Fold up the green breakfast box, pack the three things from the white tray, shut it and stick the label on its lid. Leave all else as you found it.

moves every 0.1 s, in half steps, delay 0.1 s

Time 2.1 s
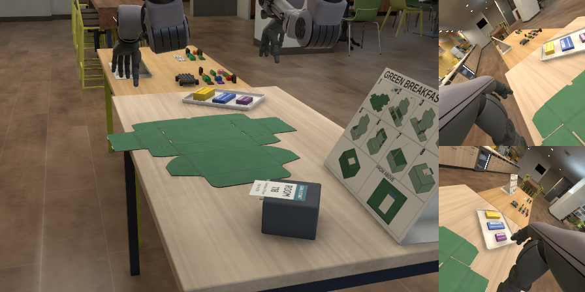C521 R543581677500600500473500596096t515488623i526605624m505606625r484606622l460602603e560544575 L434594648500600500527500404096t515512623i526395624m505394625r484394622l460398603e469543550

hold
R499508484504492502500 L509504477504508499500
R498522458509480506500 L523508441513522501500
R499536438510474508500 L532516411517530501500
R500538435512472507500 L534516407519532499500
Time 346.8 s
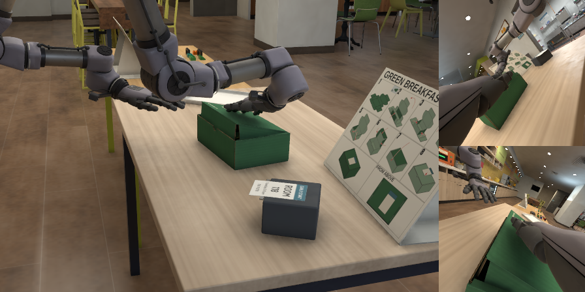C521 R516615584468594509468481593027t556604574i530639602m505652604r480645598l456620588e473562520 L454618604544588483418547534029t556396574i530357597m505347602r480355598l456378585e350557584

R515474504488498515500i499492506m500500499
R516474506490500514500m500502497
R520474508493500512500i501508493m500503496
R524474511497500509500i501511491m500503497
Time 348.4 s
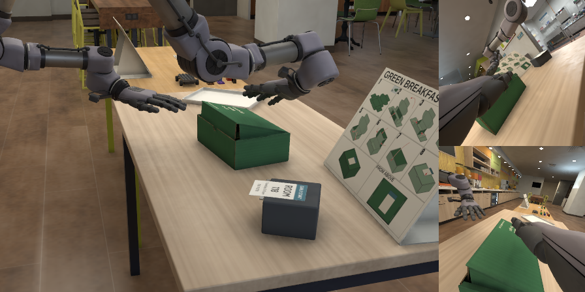C521 R527603581451587499470484594028t555604574i530641601m505654602r480645598l456619590e492552520 L456618598544588483418547534029t556396574i530357597m505347602r480355598l456378585e352557578

hold
hold
hold
hold
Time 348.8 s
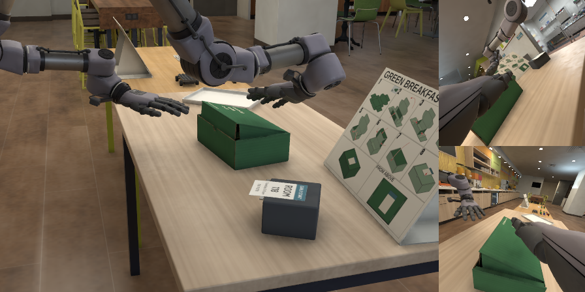C521 R528603576451587499470484594028t555604574i530641601m505654602r480645598l456620588e494552515 L457618593544588483418547534029t556396574i530357597m505347602r480355598l456378585e353557573

hold
hold
R497508473505510489500 L514504496
R492514445508520480500 L529510490
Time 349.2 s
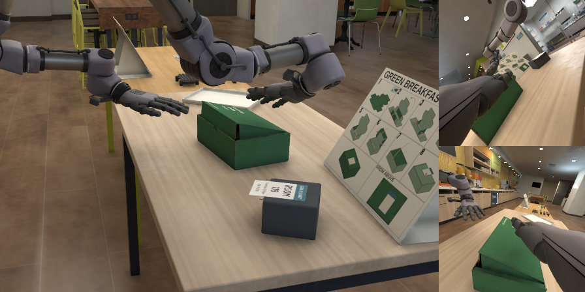C521 R528603576451587499470484594028t555604574i530641601m505654602r480645598l456620588e493552515 L457618593544588483418547534029t556396574i530357597m505347602r480355598l456378585e353557573

R486518428510522479500 L532514483
R487518434512522478500 L533512488500498500500
R488518438513522477500 L533512492
R488518436511522476500 L534512489
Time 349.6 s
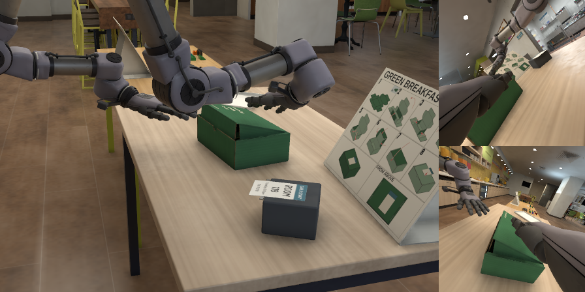C521 R527607563466593512483481597028t555604574i530641601m505654602r480645598l456620588e479564499 L464620590544588483418547533029t556396574i530357597m505347602r480355598l456378585e361561568

R487518434511522476500 L533512488
R488520438510522479500 L534510489498498501500
R488530453509516484500 L531512489
R491540468505510489500 L532512491
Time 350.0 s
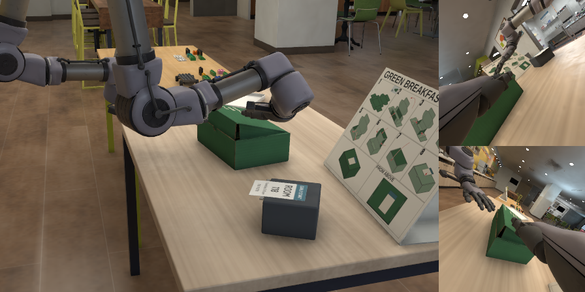C521 R525611550486596524496475597028t555604574i530641601m505654602r480645598l456620588e464568480 L471623588544588483418547532029t556396574i530357597m505347602r480355598l456378585e369563563

R493546486503506493500l500499501 L521506496
R491550497l500502497
R491540504
R494530506
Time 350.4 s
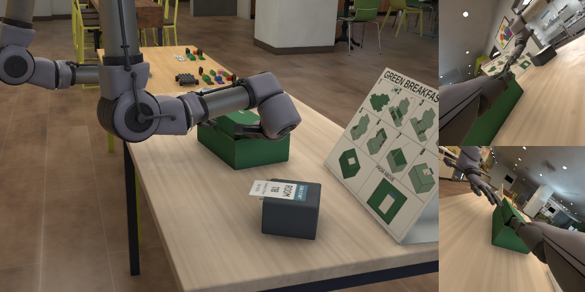C521 R523620546493596528499472596028t555604574i530641601m505654602r480645598l457619590e458569474 L476625587544588483418547532029t556396574i530357597m505347602r480355598l456378585e375565561

R501520504
R502514499
R501508497i500502497
Ri500502497
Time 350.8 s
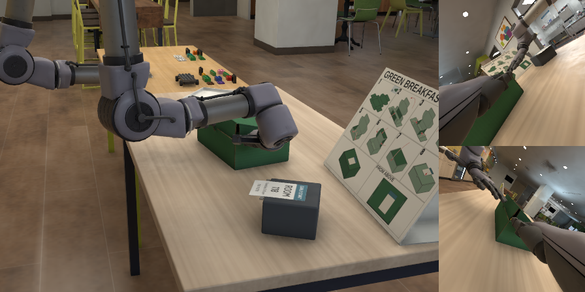C521 R522625546493596528499472596029t555604574i530641600m505654601r480645598l456620588e459569475 L476625587544588483418547532029t556396574i530357597m505347602r480355598l456378585e375565561

Ri500502497m500498502
Ri500503496
Rm500498503
Ri500503495m500498503
R500502500m500497503 L501500502
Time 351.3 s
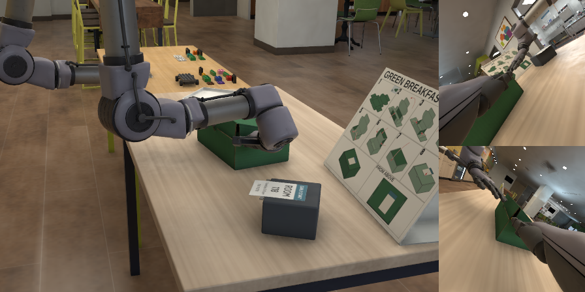C521 R523625546493596528499472596029t555604574i530642599m505655600r480645598l456620588e459569475 L476625587544588483418547532029t556396574i530357597m505347602r480355598l456378585e374565561

Ri500503495 L504500502
Ri500503495
Ri500503494m500497503
Ri500502497
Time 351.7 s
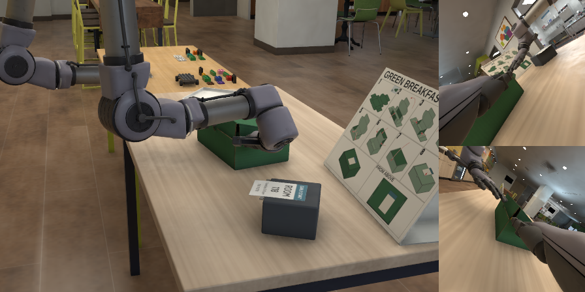C521 R523626546493596528499472596030t555604574i530643598m505654601r480645598l456620588e459569475 L476625587544588483418547532029t556396574i530357597m505347602r480355598l456378585e375565562

Rm500497504
R500498500
R498492501i500502498
R498490504m500497504l500499501
R495494511m500498502l500502497
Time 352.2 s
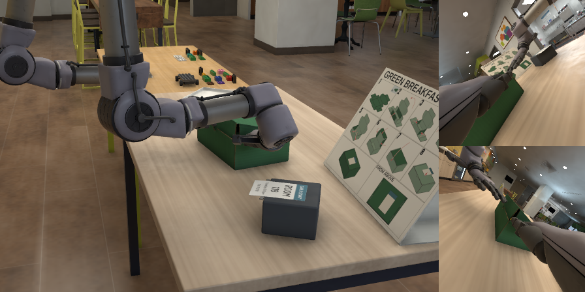C521 R522624546493596528499472596029t555604574i530643598m505652603r480645598l456620588e459569475 L476625587544588483418547532029t556396574i530357597m505347602r480355598l456378585e375565562

R496500512i500502497
R497508507m500499501
R498512501i500501499m500499500 L501500502
R499514498i500502498m500499501 L506502506
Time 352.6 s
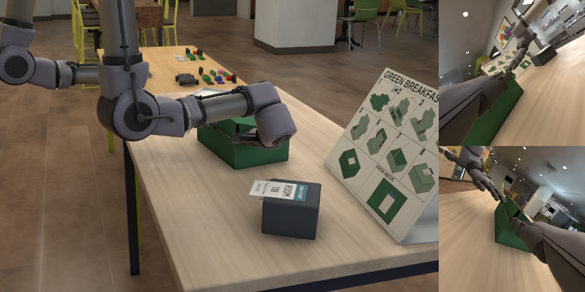C521 R522625548493596528499472596029t555604574i530643597m505653603r480645598l456620589e458569477 L476625587544588483418547532029t556396574i530357597m505347602r480355598l456378585e375565562

R500514500i500502497 L509502511
R500510500 L512502511500502500500
Ri500500499 L512502511
Ri500499500m500495506 L511502509
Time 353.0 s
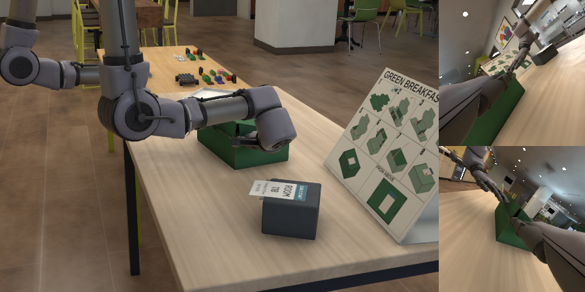C521 R522626548493595529499471596031t555604574i530644596m505656599r480645598l456620588e458569476 L478625589544588482418547532029t556396574i530357597m505347602r480355597l456378585e377566563

L510502508
Rm500494507 L506502506r500501501
L504498502
Ri500501498m500493508 L503492501
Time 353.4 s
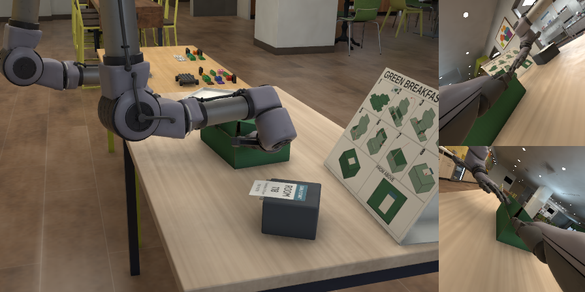C521 R522626548493595529499471596030t555604574i530642598m505656599r480645598l456620588e458569476 L480625590544588482418548533029t556396574i530357597m505347602r480354596l456378585e378566565

L504486502
Ri500501497m500493508 L504482502r500501501
Ri500501497m500492508 L504482502
Ri500502496m500492509 L504482502r500501501
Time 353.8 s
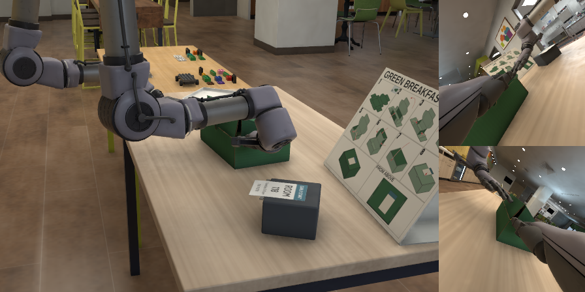C521 R522626548493595529499470596030t555604574i530642598m505655600r480645598l456620588e458569476 L481622590544588482418547533029t556396574i530357597m505347602r480356598l456378585e379566565

Ri500503495 L506480501
Ri500504493m500492509 L507480503
Ri501504493m500491509 L507478503
Ri500503495 L508476504
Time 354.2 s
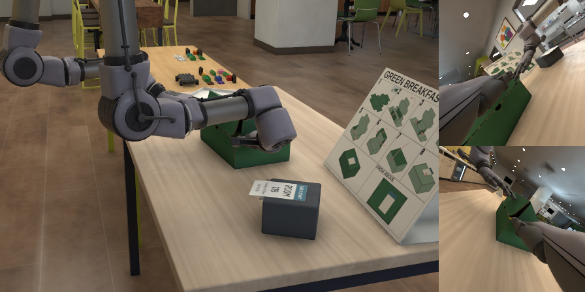C521 R522626548493595530499470595031t555604574i530644597m505655600r480645598l456620588e458569476 L482617591544588482418547533029t556396574i530357597m505347602r480355597l456378585e379566564

Ri500502497l500499501 L508476504r500501501
Ri500501498m500491510l500502497 L511476505
L509480506
Ri500502498m500490510 L505488504r500501502
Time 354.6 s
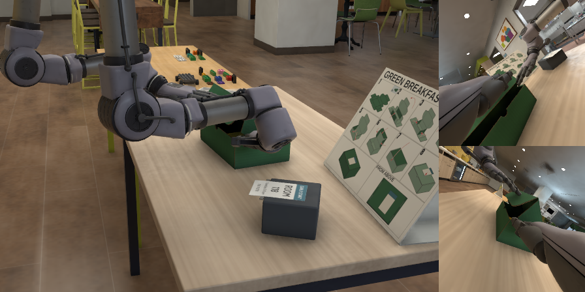C521 R522626548493595530499470595030t555604574i530643597m505655601r480645598l456619589e458569476 L484612592544588483418548533029t556396574i530357597m505347602r480355597l456378585e380566563

R497506499494498502500i500502498
Ri500502497m500490510
hold
Ri500501499 L499496503501502502500
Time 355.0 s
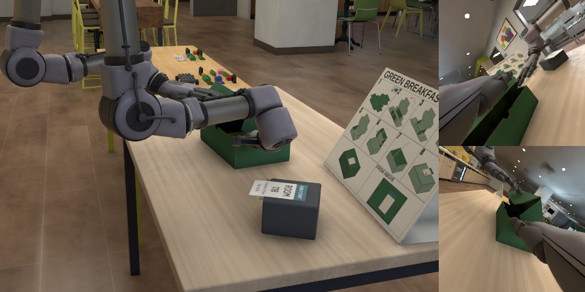C521 R522626548493595530499470595030t555604574i530644596m505654601r480645598l456620588e459569476 L484611592544588482418548533029t556396574i530357597m505347602r480355597l456378585e381566563

L496484508499504503500
R496508498 L489474509499504503500r500502502
R496508498m500490510 L478470503499504503500
L463474496r500501500
